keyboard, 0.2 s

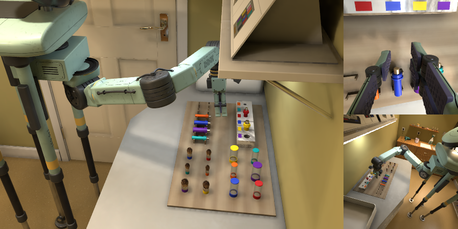R 179 774 1127, 10 97 -22, -18 -20 -96, 30. Base. Camera 868, -2 57 82, 100 3 0

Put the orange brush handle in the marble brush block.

> a21 f4 w32 k5 e3 j12
